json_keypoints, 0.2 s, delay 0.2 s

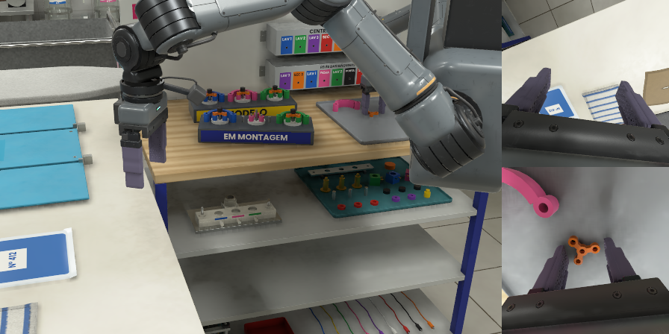R 195 -796 20, 0 0 -100, -87 -50 0, 52. L 529 414 306, 0 0 -100, 0 100 0, 94. Base. Camera 144 1347 770, 20 -89 -42, -97 -22 2
{"right": {"points": [195.0, -796.0, 140.5, 226.3, -777.6, 20.5, 163.7, -813.5, 20.4]}, "left": {"points": [528.8, 414.4, 425.6, 528.9, 471.5, 305.7, 528.8, 357.5, 305.6]}, "base": [0.0, 0.0, 0.000]}

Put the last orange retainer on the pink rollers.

{"right": {"points": [194.7, -795.8, 136.8, 219.1, -781.6, 16.9, 170.4, -809.6, 16.8]}, "left": {"points": [528.8, 414.4, 425.6, 528.8, 471.4, 305.6, 528.7, 357.4, 305.6]}, "base": [-0.1, 0.0, 0.000]}
